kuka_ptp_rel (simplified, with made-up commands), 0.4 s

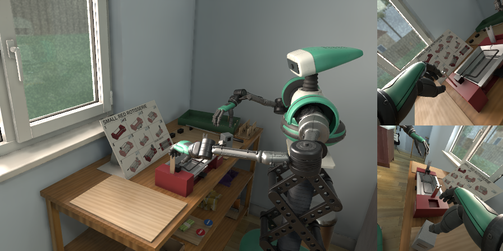R joints 15 58 -10 126 83 -61 -4, 414 -150 203, -1 32 -95, 70 68 23, 78, tips 16 1 125, 21 94 125, 4 93 125, -12 94 122, -28 95 107. L joints 47 82 -52 97 132 -33 -57, 534 328 202, 31 -30 -90, -68 59 -43, 26, tips 15 -39 125, 21 -80 126, 4 -80 125, -12 -81 122, -28 -83 109. Torso joints 292. Base. Camera 276 1390 789, 20 -91 -37, -97 -24 5

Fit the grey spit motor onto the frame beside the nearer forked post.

R: PTP_REL {A1 -20.39, A2 2.22, A3 12.68, A4 1.09, A5 4.43, A6 9.28, A7 -4.73}
R: GRIP(78.5)
R: SET_thumb({thumb_x -0.9, thumb_y -2.3, thumb_z 0.1})
R: SET_index({index_x 0.0, index_y -1.2, index_z 0.1})
R: SET_middle({middle_x 0.0, middle_y 1.0, middle_z 0.0})
R: SET_little({little_x 1.0, little_y -2.0, little_z 1.0})
L: PTP_REL {A1 0.07, A2 -0.05, A3 0.02, A4 -0.10, A5 -0.03, A6 -0.10, A7 0.04}
L: GRIP(26.0)
